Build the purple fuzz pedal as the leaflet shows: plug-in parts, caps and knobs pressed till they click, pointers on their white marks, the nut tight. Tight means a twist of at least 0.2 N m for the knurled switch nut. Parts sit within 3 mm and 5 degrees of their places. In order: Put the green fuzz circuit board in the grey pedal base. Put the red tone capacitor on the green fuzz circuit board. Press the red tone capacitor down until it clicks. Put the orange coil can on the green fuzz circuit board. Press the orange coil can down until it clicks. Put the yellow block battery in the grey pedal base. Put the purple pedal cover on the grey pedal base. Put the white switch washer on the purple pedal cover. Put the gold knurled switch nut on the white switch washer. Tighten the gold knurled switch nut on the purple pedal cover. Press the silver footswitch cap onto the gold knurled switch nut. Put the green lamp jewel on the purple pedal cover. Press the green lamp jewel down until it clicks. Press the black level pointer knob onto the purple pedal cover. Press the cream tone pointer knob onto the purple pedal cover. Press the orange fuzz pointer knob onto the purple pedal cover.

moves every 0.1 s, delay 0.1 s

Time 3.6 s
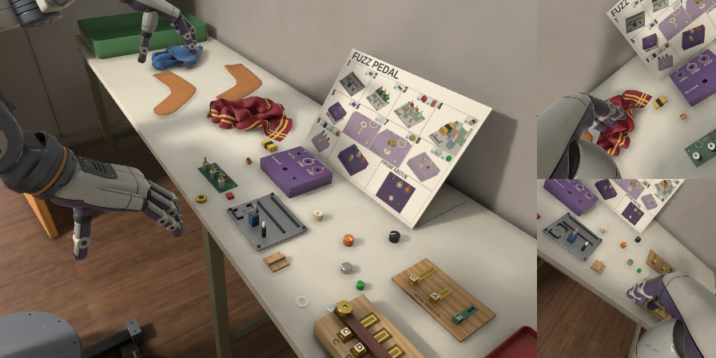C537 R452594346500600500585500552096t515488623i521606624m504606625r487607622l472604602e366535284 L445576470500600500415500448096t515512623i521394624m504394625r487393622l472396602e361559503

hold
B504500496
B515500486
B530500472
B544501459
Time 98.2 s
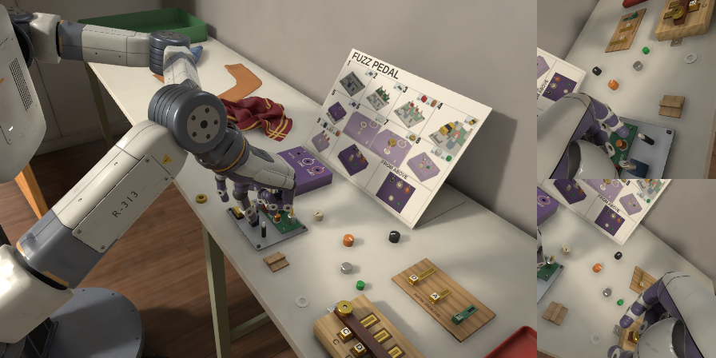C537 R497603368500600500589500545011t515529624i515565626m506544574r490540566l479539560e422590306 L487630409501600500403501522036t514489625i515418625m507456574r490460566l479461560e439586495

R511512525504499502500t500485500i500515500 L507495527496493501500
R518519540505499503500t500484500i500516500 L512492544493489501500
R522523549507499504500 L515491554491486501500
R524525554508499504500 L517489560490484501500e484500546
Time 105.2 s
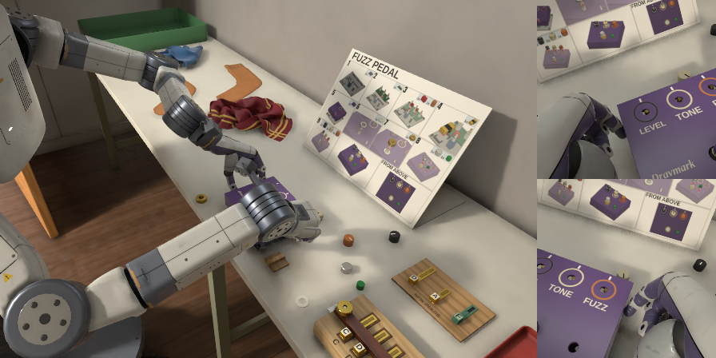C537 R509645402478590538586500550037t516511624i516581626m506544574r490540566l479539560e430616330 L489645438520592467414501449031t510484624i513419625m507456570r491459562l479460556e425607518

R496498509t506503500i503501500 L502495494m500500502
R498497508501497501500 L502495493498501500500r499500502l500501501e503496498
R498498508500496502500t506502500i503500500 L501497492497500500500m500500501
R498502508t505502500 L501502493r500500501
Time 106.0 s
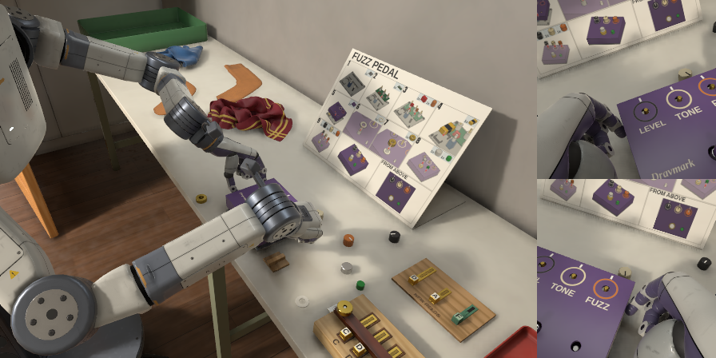C537 R510647402476590536585502552036t515512624i515583625m506544574r490540566l479539560e431616331 L489647437520592466415499448033t510485624i513418625m507456573r490460565l479461559e425607517

R496508507 L501506494
L501503494
Ri504498500
hold
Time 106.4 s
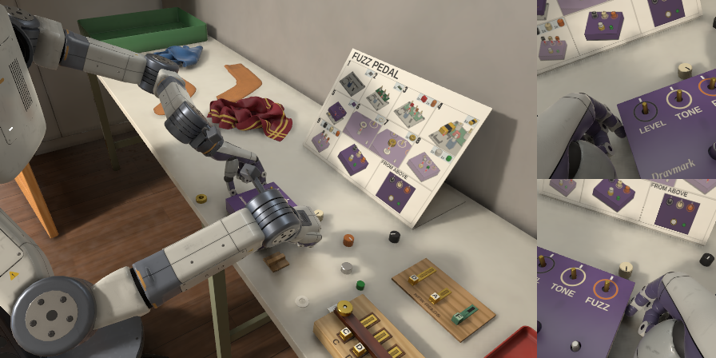C537 R510649402476590536585502552036t515512624i514582625m506544574r490540566l479539560e430616331 L489649437520592466415499448033t510485624i513418625m507456573r490460565l479461559e424608517

hold
R502498498500498500500t506499501i505501501 L496496503500501500500
R507493489498498498500t506497501i505502501 L491490511502502502500i502500501
R508476487492499494500t504497500 L491475514508501505500t503503501m500500501r500500501e507479506
R506463489487500491500t497498500i498502500 L494464511513501508500i500498500l500500501e516471496
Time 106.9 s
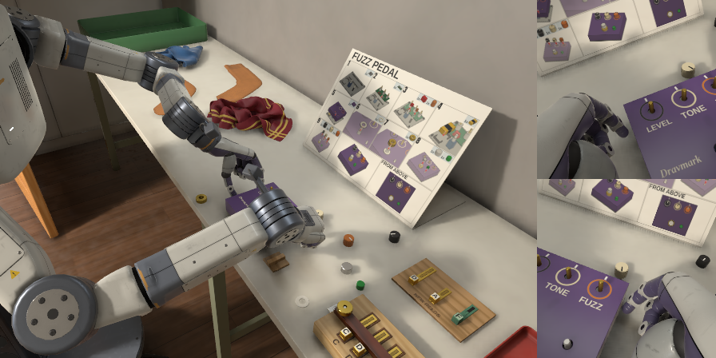C537 R512646399478592531585502553039t521510625i519584626m506544574r490540566l479539560e431614330 L486645441517594469414498449035t515487624i515418626m507456573r490460565l479461559e424605520

R503469494489500493500t495499499i496501499 L497470504510501506500t500502500e515476492
R501488497 L498488501505500503500i500499500
Rt497500500
hold
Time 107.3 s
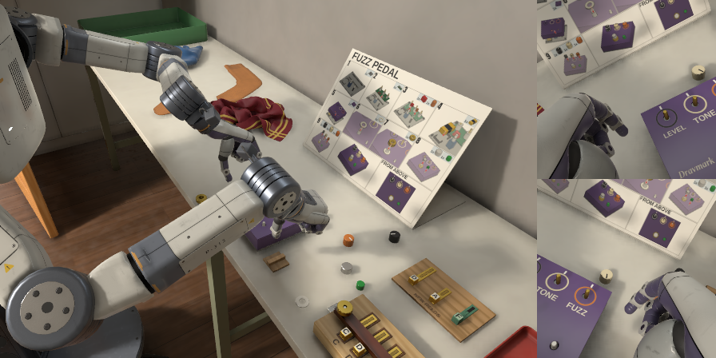C537 R513638397484596522585502553040t516509624i515585625m506544574r490540566l479539560e433609329 L485637442512597478414499449038t515489624i515417625m507456574r490460566l479461560e428599518

Rt499500500
Rt500499500i500501500
Rt500495501i500506501
Rt500488500i500514500
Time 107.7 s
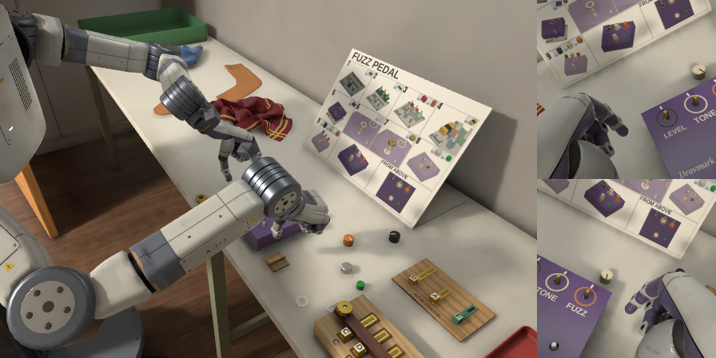C537 R513638397484596522585502553043t515507625i515587626m506544574r490540566l479539560e433609329 L485637442512597478414499449038t515489624i515417626m507456574r490460566l479461560e428599518

Rt500483499i500516499
Rt500485498i500513498
Ri500507498
hold
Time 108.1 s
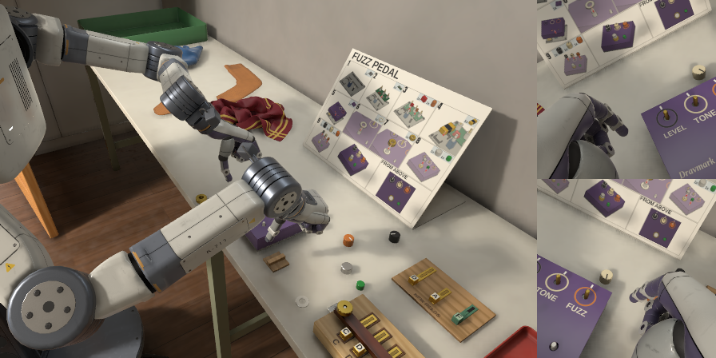C537 R513638397484596522585502553070t515489623i515605624m506544574r490540566l479539560e433609329 L485637442512597478414499449038t515489624i515417626m507456574r490460566l479461560e428599518

hold
hold
R501502493498498499500t500511501i500489500 L501488503500502500500
R502504486497497498500 L501475508501504501500
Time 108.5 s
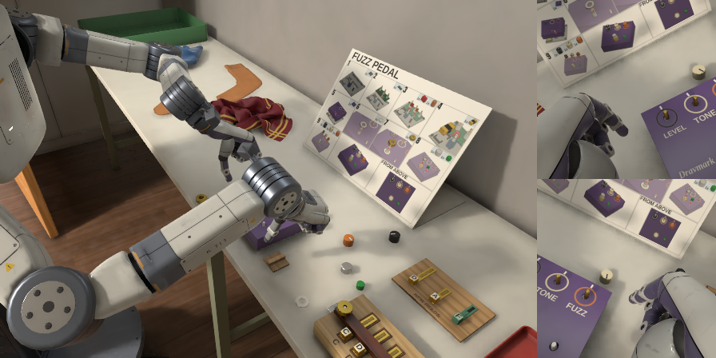C537 R513638397484596522585502553069t515489623i515601625m506544574r490540566l479539560e433609329 L485637442511597478414499449038t515489624i515417626m507456574r490460566l479461560e428599518

R502504482496497497500t500512500i500490499 L500462519502510501500
R501504483497497497500t500510495i500490487 L499456529503516501500
R501504484497496497500t500511489i501488482 L499453540504521501500e482469542
R501505483497496497500t501512484i501490485 L499456546505524502500e476470544
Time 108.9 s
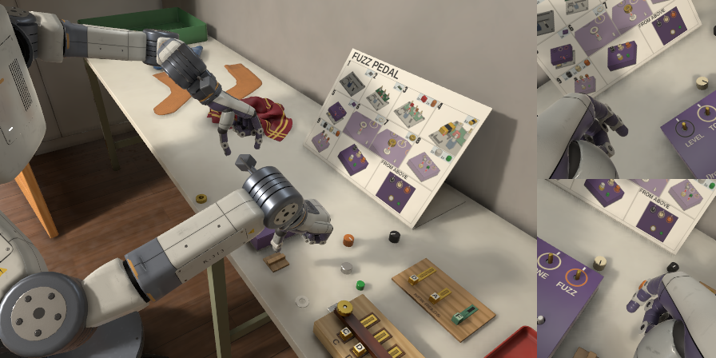C537 R514640389487598516582501558039t515508620i516580614m506544574r490540566l479539560e432609326 L485619453506598480406499467038t515489624i515417626m507456574r490460566l479461560e425589529

R502505483496497497500t501510487i500498494 L499457550505527501500e470472544
R502505482496497497500i500497499 L498459550505528501500e469476538
R502505483496497497500t500503497i501497500 L498460550505527500500e470479532
R501505483497496497500i500499499 L498460550505527499500e471482527
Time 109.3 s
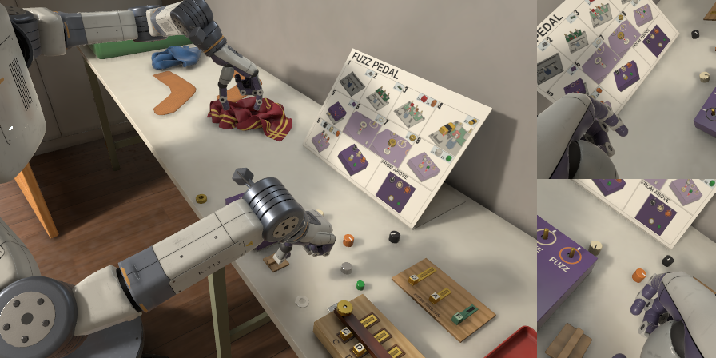C537 R515642382491599510579501561027t516518607i516575608m506544574r490540566l479539560e430608323 L484602474498599487400499504038t515489624i515417626m507456574r490460566l479461560e413579545

R501505483497496497500t500504499i500498499m500500499r500500499l500500499 L498460550505527499500
R502504482497497497500t500502500i500499500m500499500r500500501l500499500 L498459550506528498500
R502505483497497497500i500497500m500500499r500500499l500500499 L497462549506527498500
R502505483497497497500t500503500i501495499m500500497r500500498l500500498 L498463547505526498500
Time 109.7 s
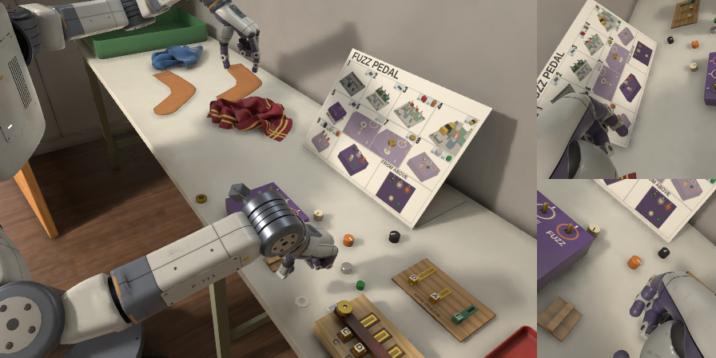C537 R515644375495600506576500565023t516520606i516574607m506543574r490540566l479539559e428607320 L483586494498600495409500541038t515489624i515417626m507456574r490460566l479461560e404573553

R502506482497497497500t500499500i500500501m500500501r500500501l500500501 L498467542504523498500
R501506483497497497500t500499500i500502501r500500501l500500501 L498475532503518498500
R501508484497497497500m500500502 L499486518502510498500
R501511486497497498500
